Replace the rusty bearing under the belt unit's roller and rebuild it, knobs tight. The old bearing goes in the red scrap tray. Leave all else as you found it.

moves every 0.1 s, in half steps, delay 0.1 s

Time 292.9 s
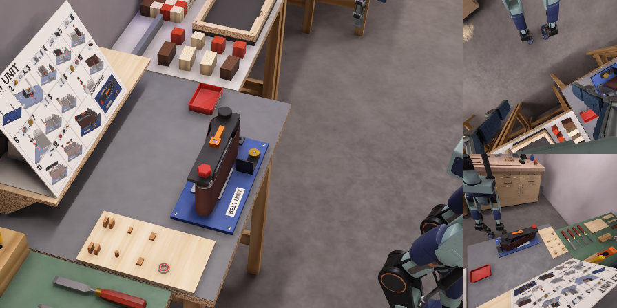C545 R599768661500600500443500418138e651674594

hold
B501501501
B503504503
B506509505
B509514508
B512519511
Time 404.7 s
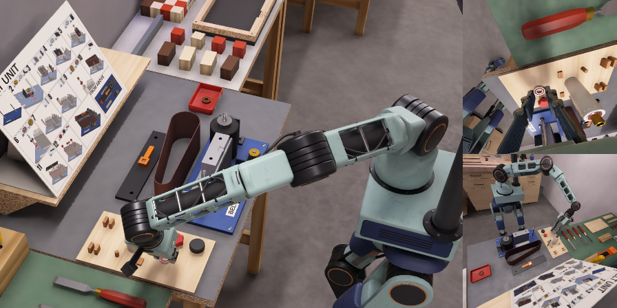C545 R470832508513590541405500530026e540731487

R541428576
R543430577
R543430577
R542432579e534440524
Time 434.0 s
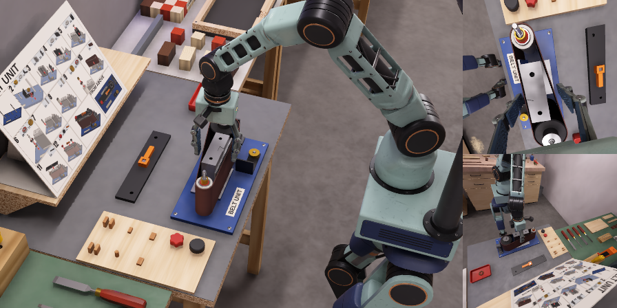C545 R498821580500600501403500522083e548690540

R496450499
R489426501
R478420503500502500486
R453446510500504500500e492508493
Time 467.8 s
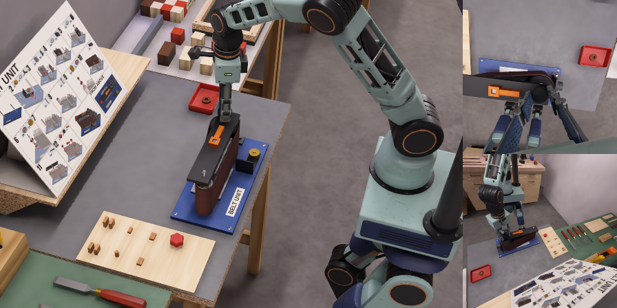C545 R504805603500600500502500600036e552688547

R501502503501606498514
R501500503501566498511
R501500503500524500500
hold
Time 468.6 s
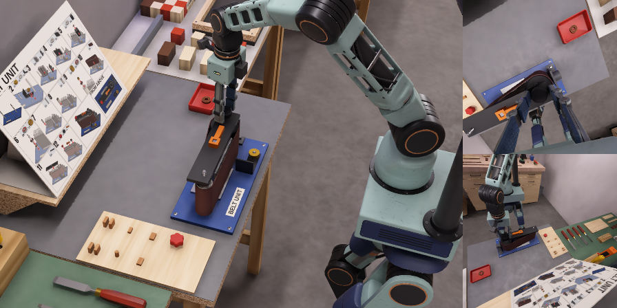C545 R504806603500600500539500592047e549690542

R500500500500386500500
R500500500500384500500
R500500500498386499500
R500498500498386499500
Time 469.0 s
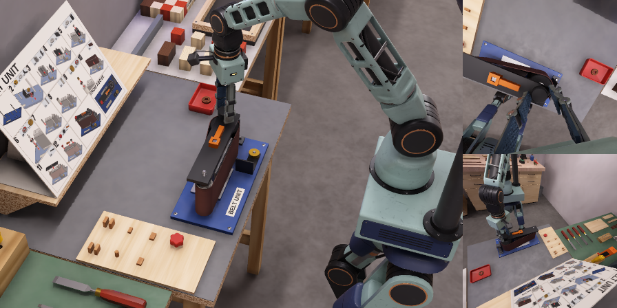C545 R504806604501600500455500589047e553687549

R500500500500386500500
R498500499500386500500
R498500499500386500500
R500500500500386500500
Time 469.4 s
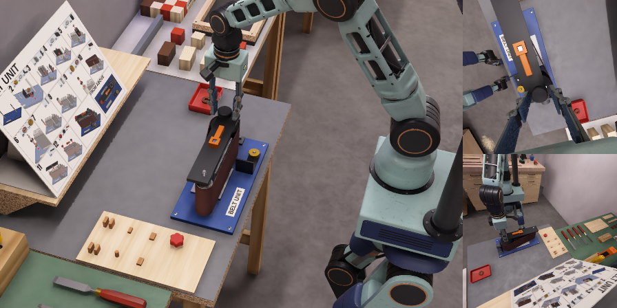C545 R503805604501600501403500525047e557685555

R502500501500384500500
R500500500500386500500
R500500500498386499500
R501500498498386499500
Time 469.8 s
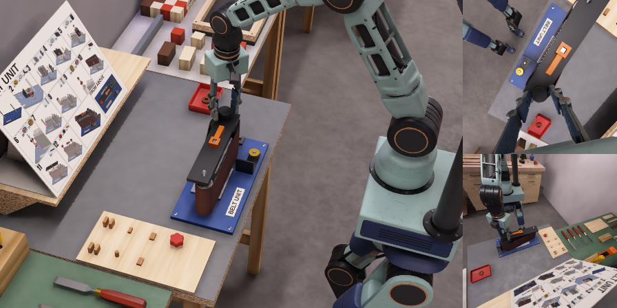C545 R502806603500600501418500443047e561684560

R500500500500384500500
R500500500500386500500
R500500500500388500500
R500500500500386500500
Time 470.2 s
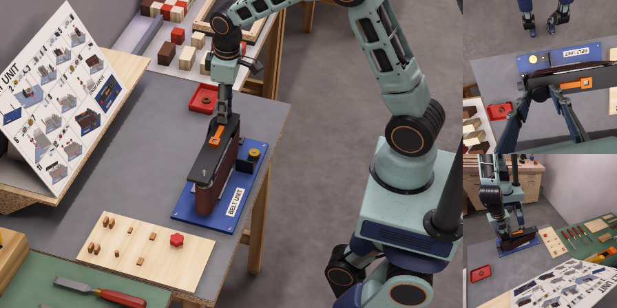C545 R502806602500600500490500400047e564684565

R502500501500386500500
R500500500500386500500
R500500500500386500500
R500500500500386500500
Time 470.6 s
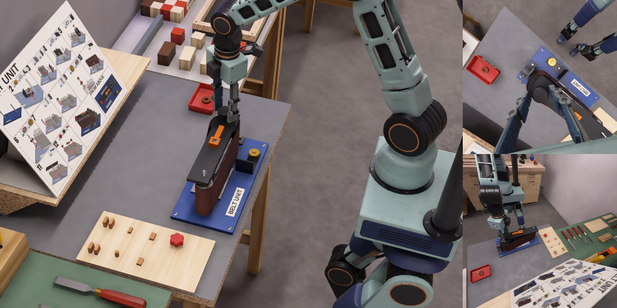C545 R503805602499600500569501428047e567684570

R500500500500386500500
R500500500500386500500
R500500500500386500500
R500500500500384500500
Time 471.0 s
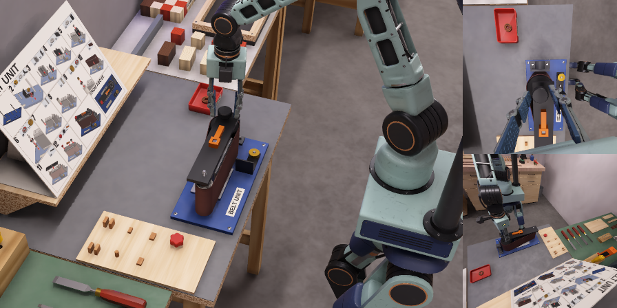C545 R504805602500600500600500506047e570685576

R500500500500386500500
R500500500500386500500
R500500500500396500478
R500500500500434500500
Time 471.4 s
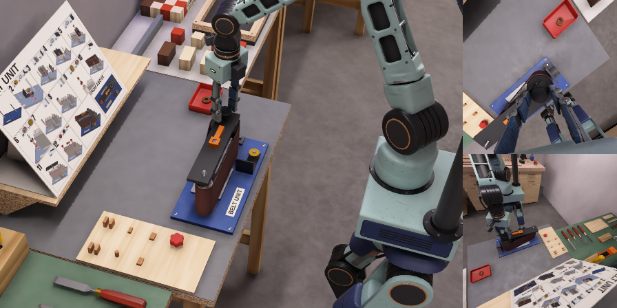C545 R504805603500600500562500579047e573686581

hold
hold
R499502502500500500500
hold
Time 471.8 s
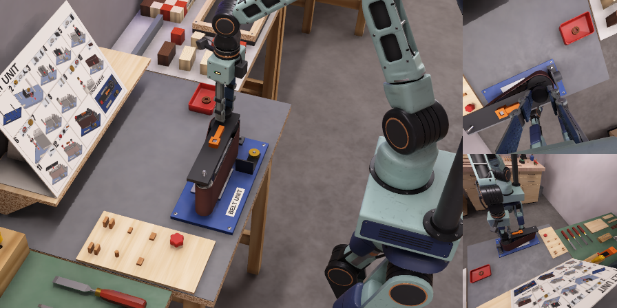C545 R504805603500600500545500589036e574687584

hold
hold
R499502502500548500500
R499502502500596500500
R499502502500616500500
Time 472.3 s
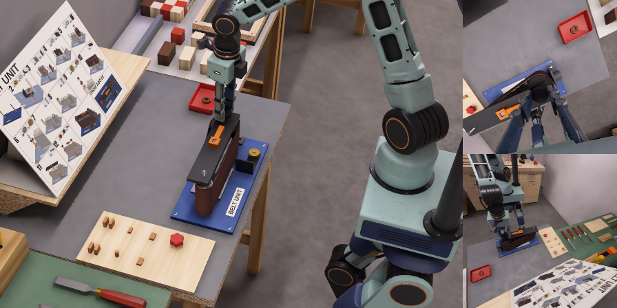C545 R504805603500600500555500583036e574687583

R499500502500618500500
R499502502500616500500
R500502500500616500500
R500502500500616500500
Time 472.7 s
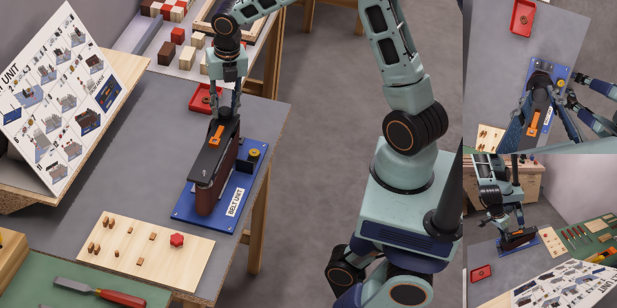C545 R504805602500600500599500512036e570685577

R500502500500614500500
R500502500500616500500
R498502499500616500500
R498502499500616500500
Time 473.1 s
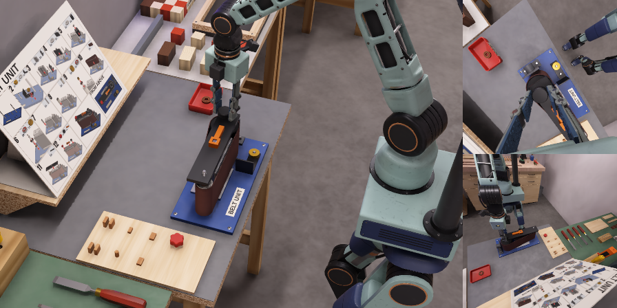C545 R503805602500600500574500432036e567684571

R497502501500614500500
R497502501500614500500
R497502501500614500500
R497502501500616500500
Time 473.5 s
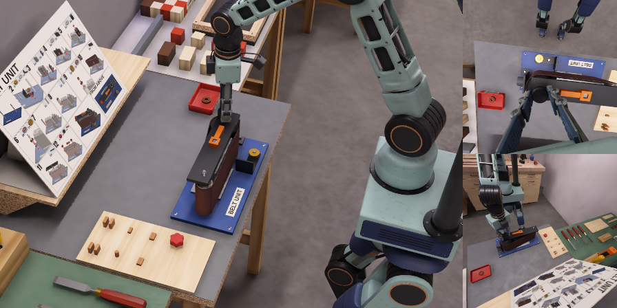C545 R503805602499600500497500400036e565684566

R497502503500614500500
R497502503500616500500
R497502503500616500500
R499502504500614500500
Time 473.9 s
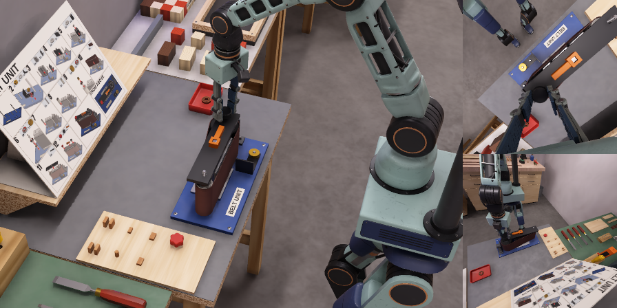C545 R503805603500600500422500438036e561684561

R499502504502616501500
R499502504502614501500
R499504504502614501500
R501504504500614500500
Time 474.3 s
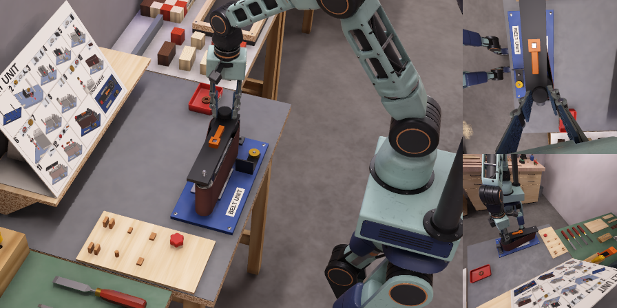C545 R503806603500600500402500519036e558685556

R501502504500616500500
R501502503503616499500
R499502502503616499500
R499502502501614498500
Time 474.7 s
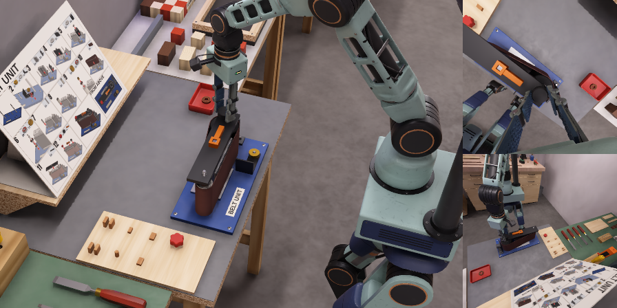C545 R504806603500600500450500587036e554686551

R499502502500616500500
R499502502500614500500e472520464
R499502502500608500500
R499502502500566500500
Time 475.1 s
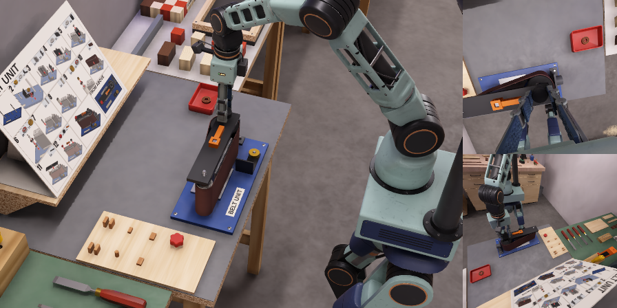C545 R504806603500600500534500594036e549690544

R499502502500524500500
hold
hold
R500502500500500500518
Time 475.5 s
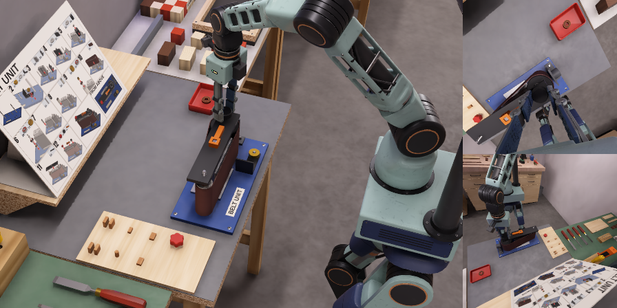C545 R504806603500600500560500580036e548691541

hold
hold
R500500500
hold
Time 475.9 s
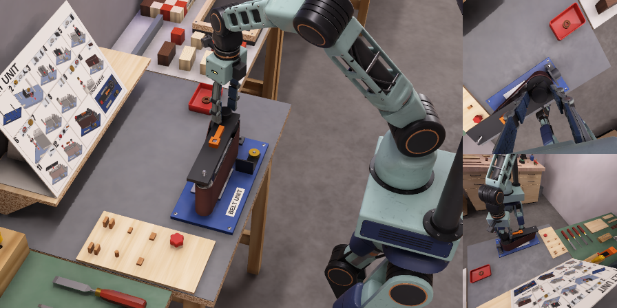C545 R504806603500600500560500580054e547691541

hold
hold
R500484500
R501468498500496500500
R499468496500482500500
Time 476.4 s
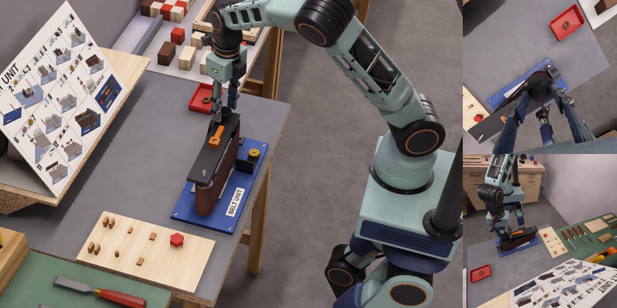C545 R504804603500600500560500580054e548691541

R495478488501462498503
R486486460501438498503
R473488426500418500495
R467492407500420500500
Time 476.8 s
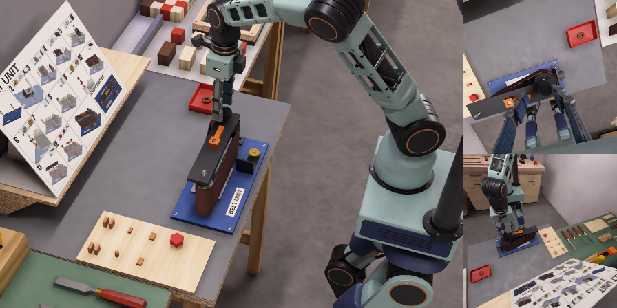C545 R502799597500600500528500596057e552687540

R462498402500430500500
R459502397498426499500
R459500392498414499500
R458498394500410500500
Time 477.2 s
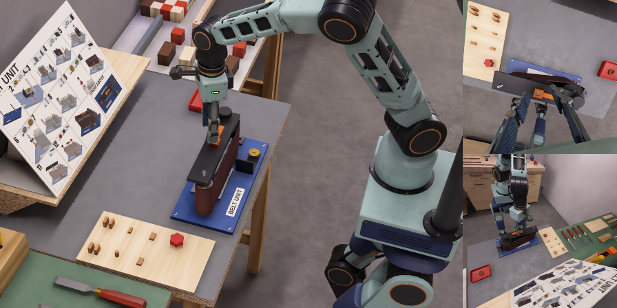C545 R494798575501600500469500595052e557684535

R458498394500408500500
R460500395498408499500
R463506398498408499500
R463510400498406499500
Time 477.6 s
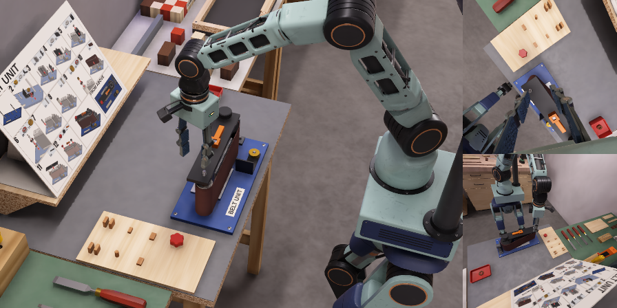C545 R485798552501600501415500553052e558684531

R461514404498400499500
R465532413497396501500
R473554428497394501500
R480576450499392502500
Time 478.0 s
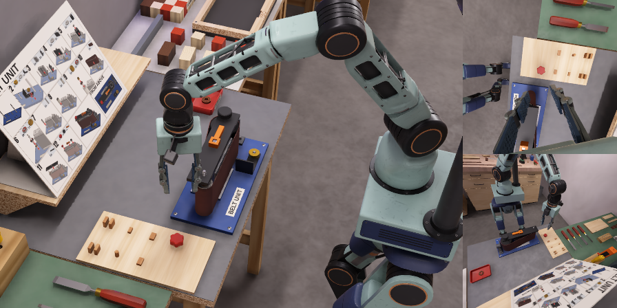C545 R477804532501600501402501479052e553688528

R486592466499392502500
R492600481498400499500
R495596490498412499500
R499574497499434502500
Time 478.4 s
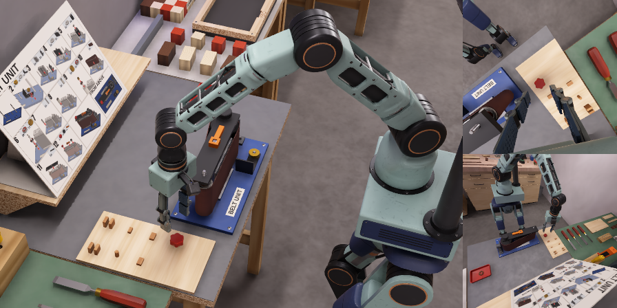C545 R474823525501600501444501417052e543697529

R504552501499456502500
R502524501499478502500
R500508500
hold
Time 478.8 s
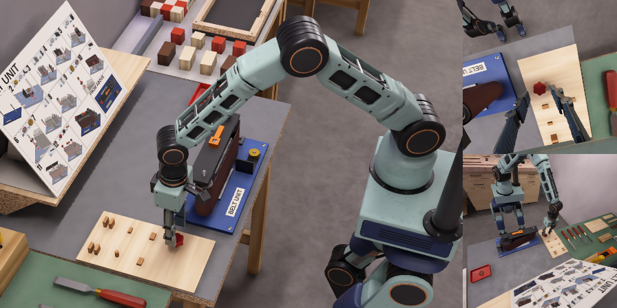C545 R474833524500600501470501405052e538702532

hold
R501516503
R504534501
R504536501
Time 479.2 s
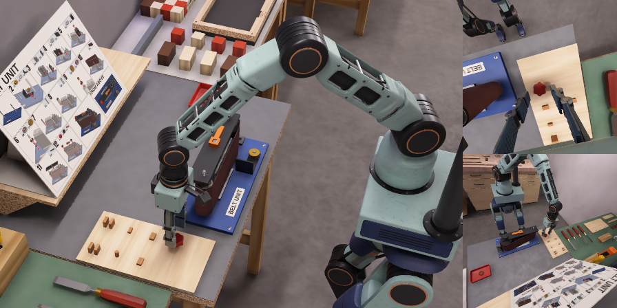C545 R474835524499600501470500405052e537702532

R503528499
R501514498
hold
hold
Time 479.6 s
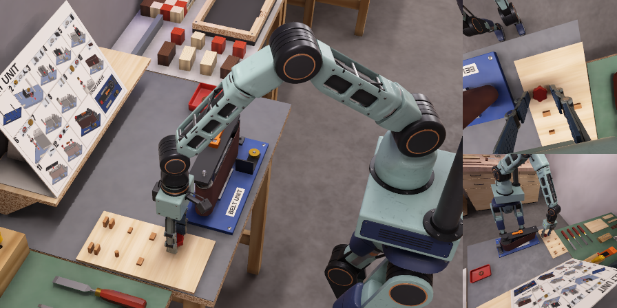C545 R474840524499600501469500405052e535706531

R499500502500500500470
hold
R500500500
hold
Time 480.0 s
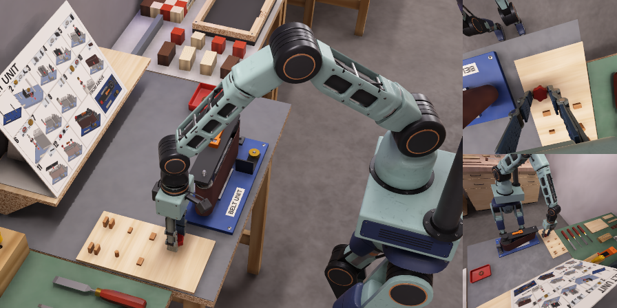C545 R474840524499600501469500405035e535706531

hold
hold
hold
hold
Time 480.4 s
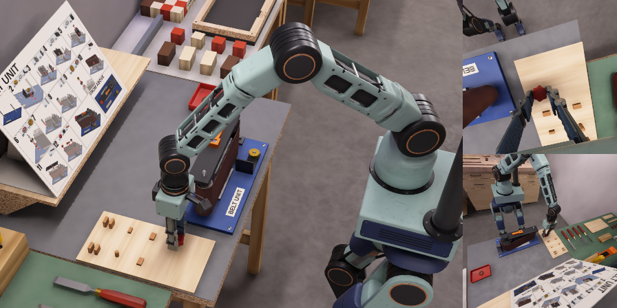C545 R474840524499600501469500405034e535706531

R500488500500492500500
R499474502500482500500
R501460503500456500500
R502450501499426497500
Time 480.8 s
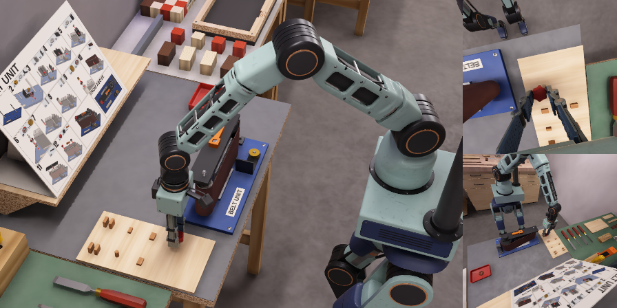C545 R474836525499600501479500402034e536704532

R505440504501406498500
R506438508500400500500
R509440511500396500500
R508442513501394498500
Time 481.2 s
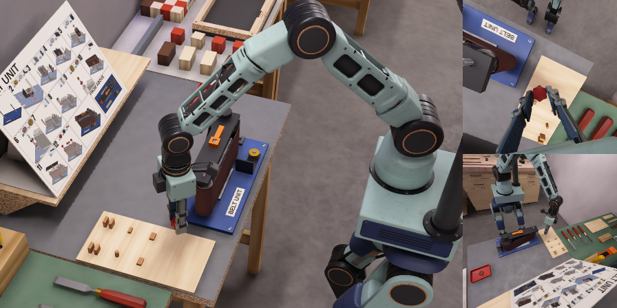C545 R476824525499600500547501412034e541698540

R510446516501396498500
R512448521499396497500
R517452524499396497500
R521456528500396500500
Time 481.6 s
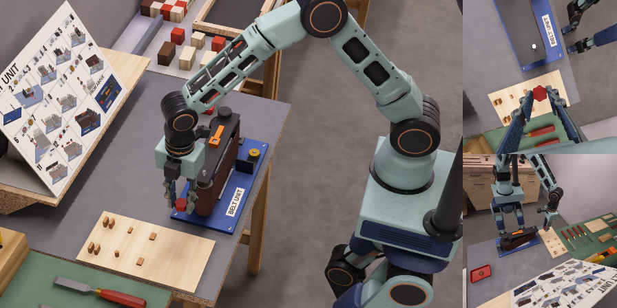C545 R479812529500600500596500471034e547692549

R520462529500400500500
R518470529501410498500
R516476528501428498500
R517480526500440500500
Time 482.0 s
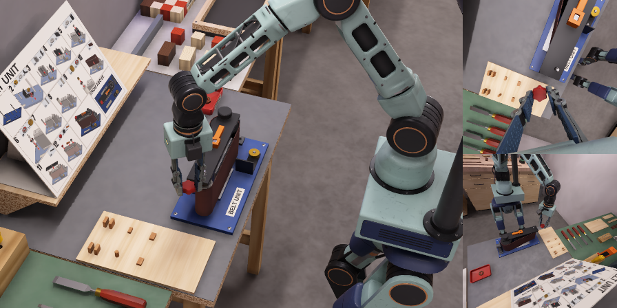C545 R484804535500600500591500541034e554688558

R523476534498430499500
R528472545499414497500
R529478547501402498500
R523488539500398500500
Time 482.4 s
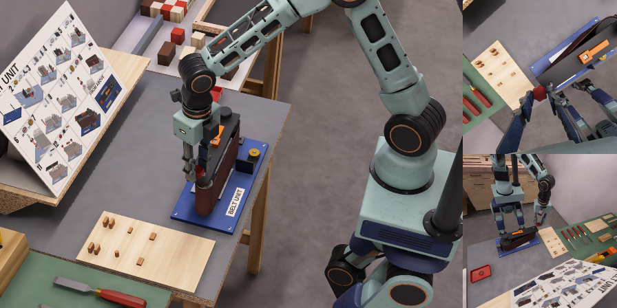C545 R489799544500600500555500583034e560686565

R518498529500400500500
R513508519501408498500
R508514509501428498500e498522546
R501512504500452500500e496528551
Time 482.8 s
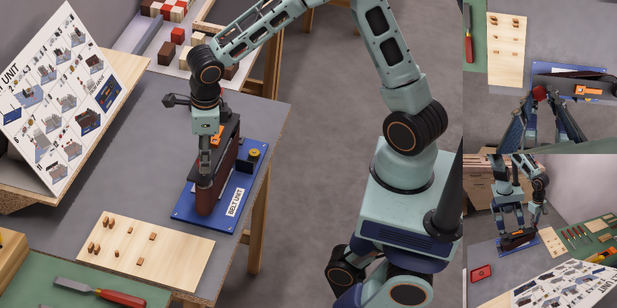C545 R492799550501600500487500599034e565686573

R499506504500476500500e498520533
R500502500498492499500
hold
R500500500500500500500
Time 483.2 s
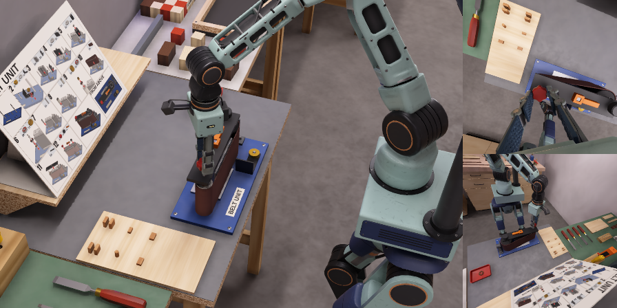C545 R492800551501600500471500596034e564690580

hold
R500504500
R502508501e496506511
R502510501e496512518
R500508500e497512516
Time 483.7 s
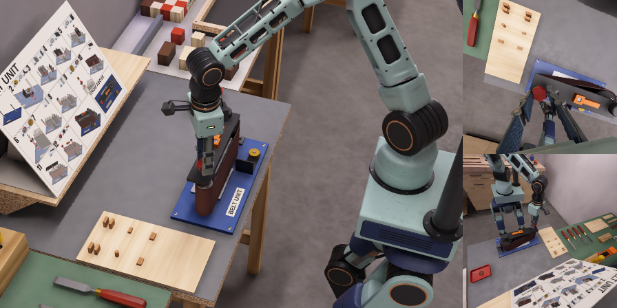C545 R492801551501600500471500596034e563691581

R500508500e495512515
R500508500e495512515
R499510502e495514515
R499510502e496514513
